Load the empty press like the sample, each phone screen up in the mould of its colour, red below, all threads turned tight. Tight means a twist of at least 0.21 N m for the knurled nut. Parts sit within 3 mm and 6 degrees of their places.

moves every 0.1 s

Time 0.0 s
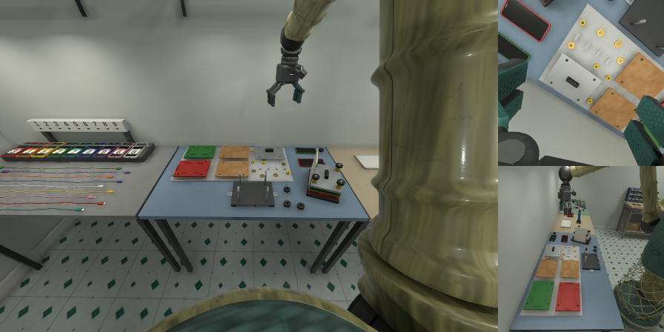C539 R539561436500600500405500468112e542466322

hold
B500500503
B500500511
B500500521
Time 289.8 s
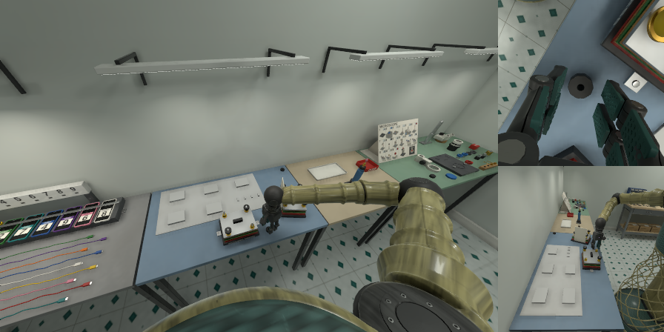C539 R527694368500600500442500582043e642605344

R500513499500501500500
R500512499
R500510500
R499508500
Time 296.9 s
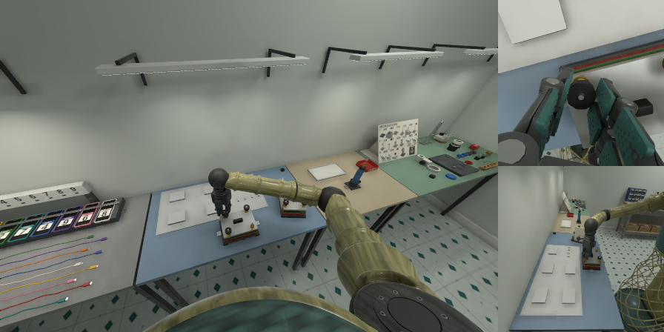C539 R469678378500600500594500466029e587638363

R500500500500552500500
R500500500500552500500e495521489
R500500500501541500500
R500500500500519500500
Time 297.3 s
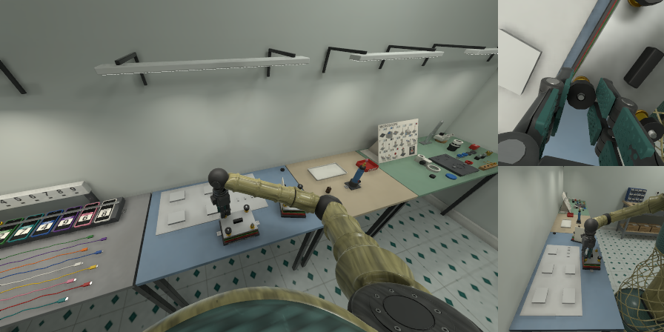C539 R469678378500600500547500412029e585646359

hold
hold
R501501500500500500510e502496502
R500501500500497500509e505488506
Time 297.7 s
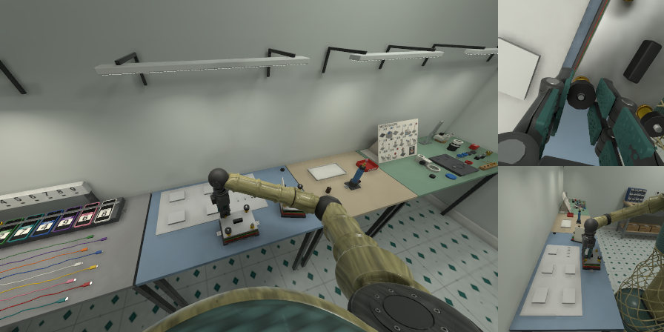C539 R469678378500600500543500410030e585645359

R500501500500482500500e507479511
R500500500500466500500
R500499500500457500500
R500499499500452500500e504484507
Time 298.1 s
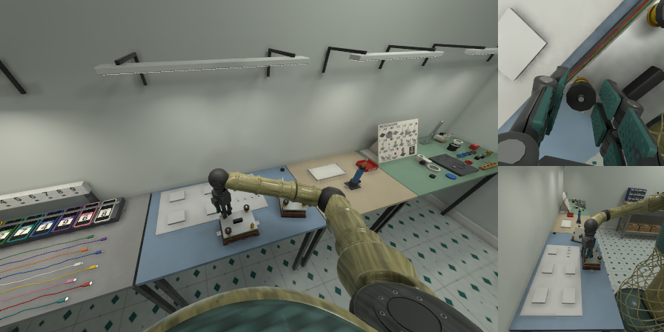C539 R469678378501600500578500437038e587636364

R500499500500449500500
R499500499500448500500e503484507
R499499500500448500500
R500500500500448500500e502485506
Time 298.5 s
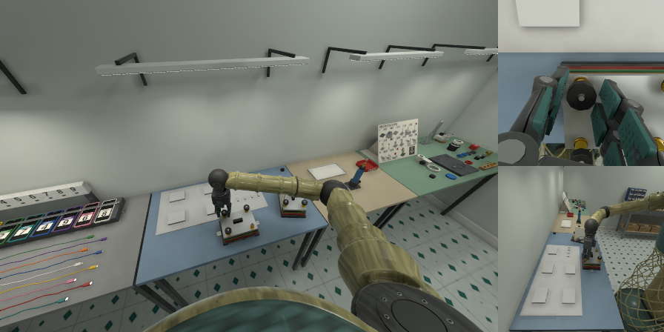C539 R469678378500600501599499511038e588629367

R500499500499448500500
R500500500500448500500e501486506
R500500500500449500500
R500499499500449500500e500487505
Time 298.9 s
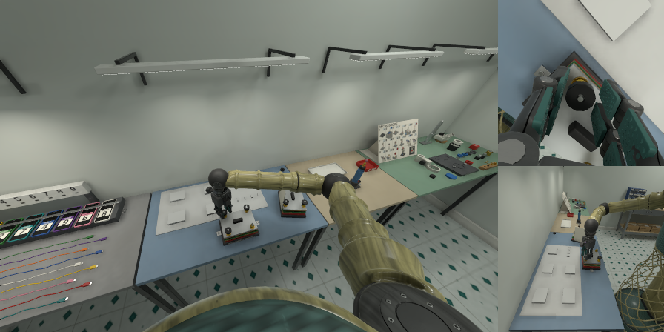C539 R469678378500600500561500579038e589622370

R499498500500448500500
R499500499500448499500e499487505
R499500500500449500500
R500500500499449500500e501490503
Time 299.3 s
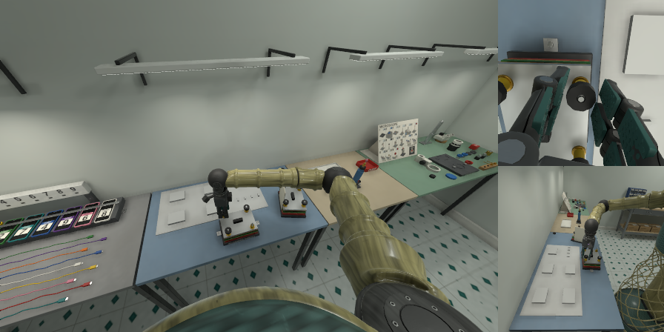C539 R469678378500600500487500599038e589616372

R500499500500448500500
R500500499500448500500e499488504
R500499500500448499500
R500499500500448500500e499489503
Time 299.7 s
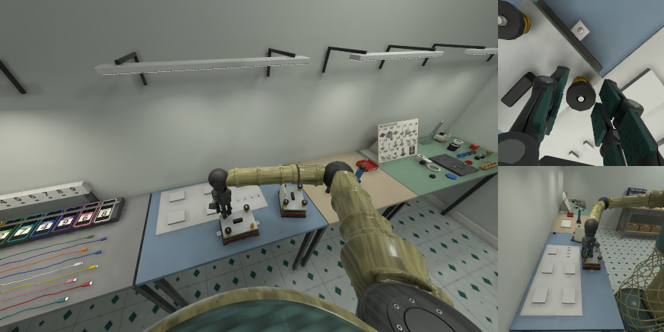C539 R469678378501600500420500560038e589610374

R499499500500448500500
R500501499500448500500e499490503
R500500500500450500500
R500500500500451499500e499490503
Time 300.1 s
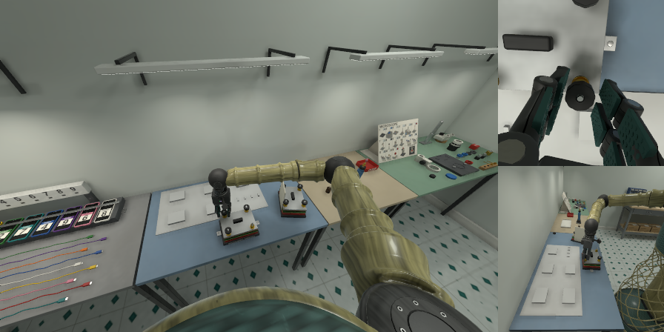C539 R469678378500600500401500485038e589605375

R499499500500451500500
R499499500500450500500e499492502
R500499500500450500500
R500500499500455500484e499491502
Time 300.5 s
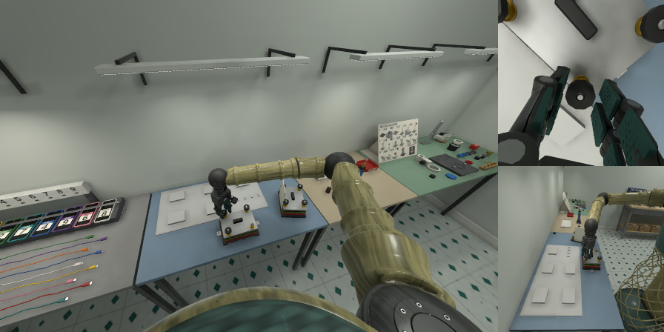C539 R469678378500600500439500421038e588601376

R500499500500489500500
R500500500500528500500e501507498
R499500499500546500500
R499500499500549500500e502512497
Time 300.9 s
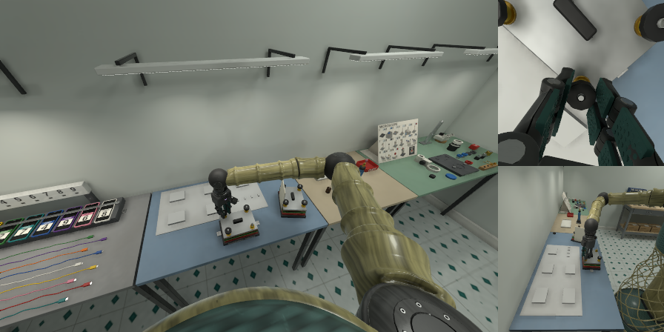C539 R469678378500600500424500435028e588602376

R499500499500550500492
R499500499500550500500e502512497
R499500500500551500500
R499500500500552501500e500511497
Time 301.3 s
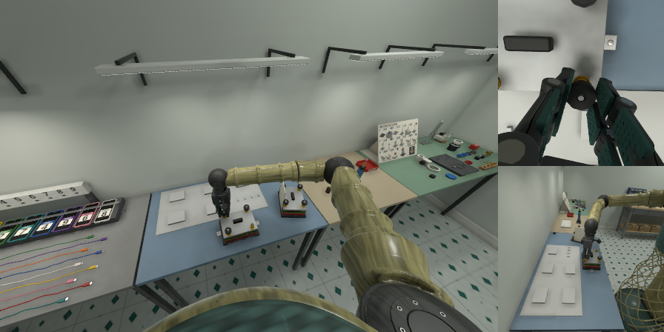C539 R469678378501600500400501507027e588607374

R499500500500552501500
R499500500500552500500e501514496
R499500500500552501500
R499500500500552501500e502512496
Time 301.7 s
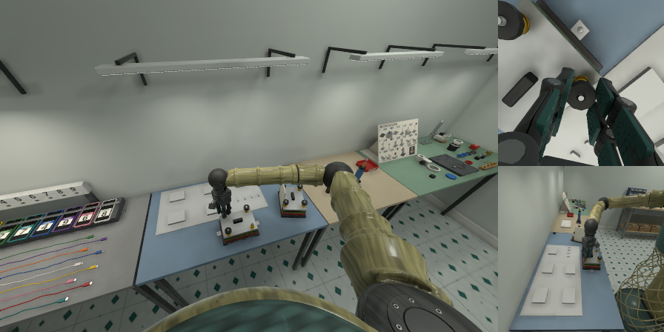C539 R469678378501600500434500575027e589612373

R499500500500553500500e501513496
R499500500500552501500e501515495
R499500500500552501500
R499500500501552500500e500514495
